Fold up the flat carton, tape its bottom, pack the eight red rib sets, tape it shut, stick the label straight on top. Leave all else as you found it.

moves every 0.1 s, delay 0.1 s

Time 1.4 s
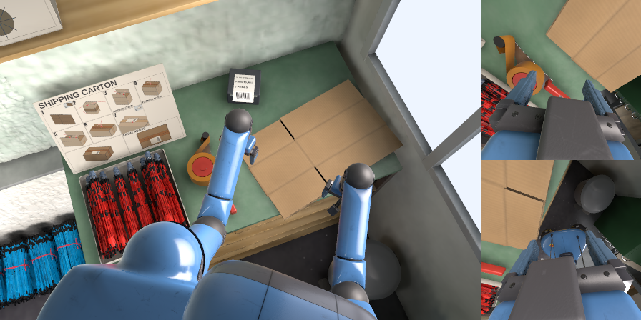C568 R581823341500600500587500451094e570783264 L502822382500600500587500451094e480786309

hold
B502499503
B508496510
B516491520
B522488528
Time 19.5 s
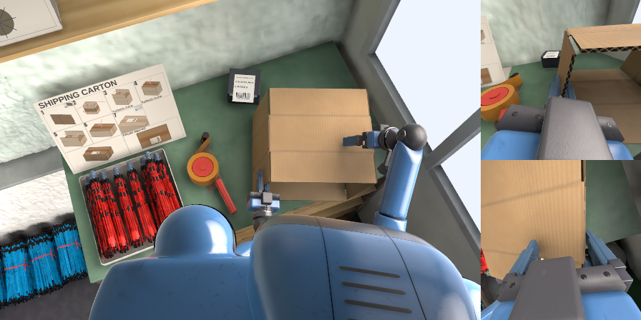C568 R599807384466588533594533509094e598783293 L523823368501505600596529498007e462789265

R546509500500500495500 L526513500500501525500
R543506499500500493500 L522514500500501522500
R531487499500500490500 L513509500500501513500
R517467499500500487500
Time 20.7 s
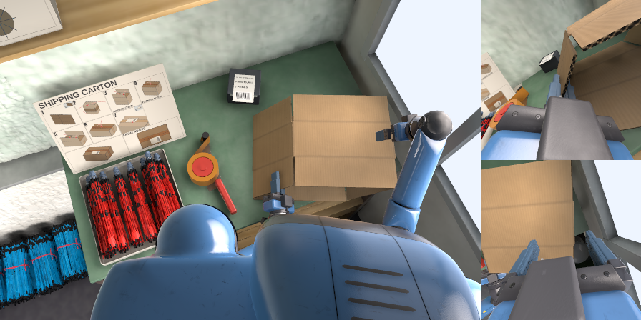C568 R620792383493594532599505509094e603778300 L533829367500504600578563498007e470792274

R500494500e500493500 Le503494502
R500491500e500489499 Le505490503
R500489500e500487499 Le506488503
R500487500e500486500 Le507487504
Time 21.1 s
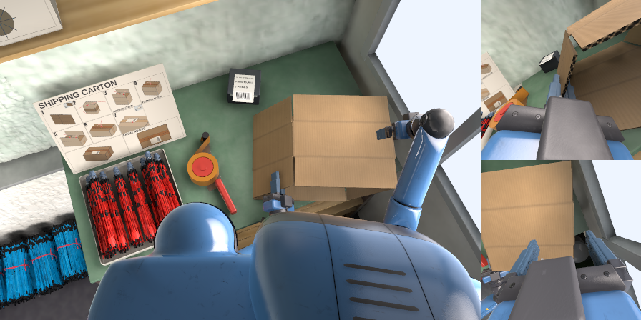C568 R620789383492594532599505509094e603775300 L533829367500504600578562498007e471790275

R500484500e500483500 Le508485505
R500482500e500482500 L500501500e509483505
R500481500e500481500 Le511482506
R500480500e500480500 Le512481507
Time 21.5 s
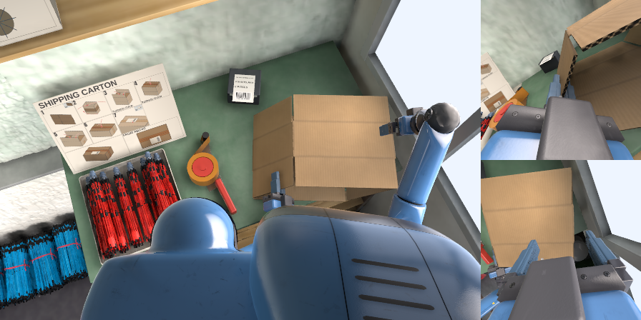C568 R620781383492594532599505509094e603768300 L533829367500503600578562498007e475783277

R500479500e500479500 Le513481507
R500480500e500480500 Le513481507
R499481500e500480500 Le514481508
R499482500e500482500 Le514482508
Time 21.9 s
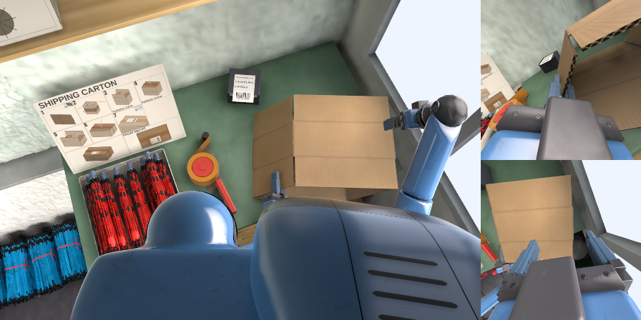C568 R620772383492594532599505509094e603759300 L533829367500503600578563498007e481775280

R500483501e500483501 Le513484508
R500485500e501485501 L500500500e513485507
R500488500e500488500 Le511487506
R500491500e500491500 Le509490505
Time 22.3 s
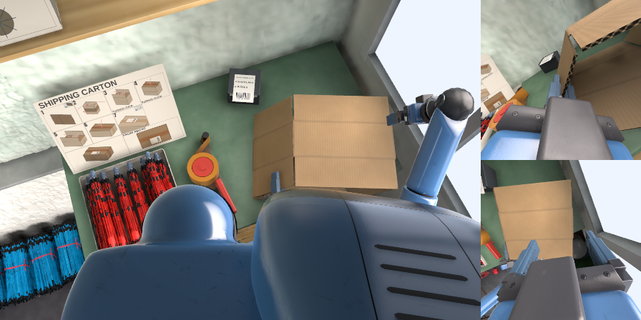C568 R620765384492594532599505509094e603751300 L533829368500503600578562498007e487767284

R500493500e500494501
R500496500e500497501
hold
hold
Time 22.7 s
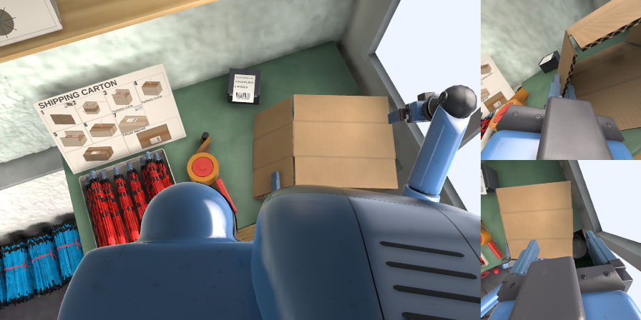C568 R620763384492594532599505509094e603749300 L533829368500503600578562498007e490764285

L497492500496500499500
L495483499492500499500
L493478498492501499500
L493477499493501499500
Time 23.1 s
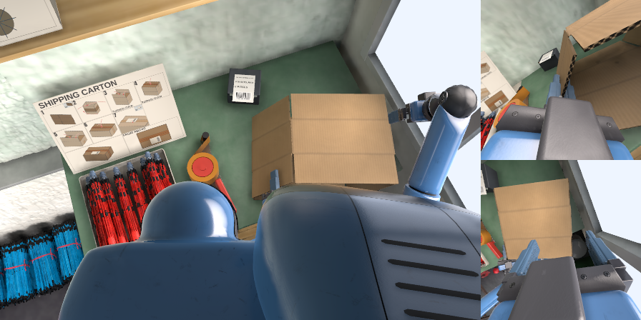C568 R620763384492594532599505509094e603749300 L532825368500512599578562493007e482764281

L492472501490501499500
L491466502487502500500
L492468502489502500500
L494474503492502500500
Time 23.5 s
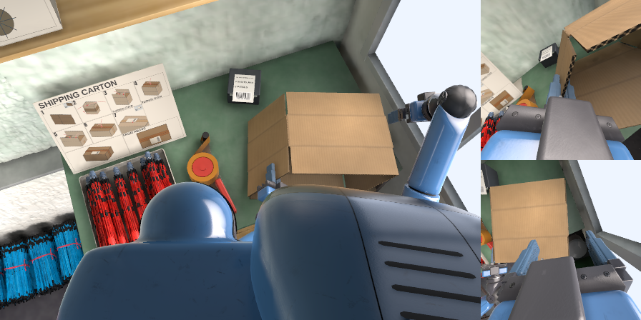C568 R620763384492594532599505509094e603749300 L528812368502530595578559480007e468762271

L494478504492501500500
L494480505492501500500
L494481506492501500500
L494483507492501500500
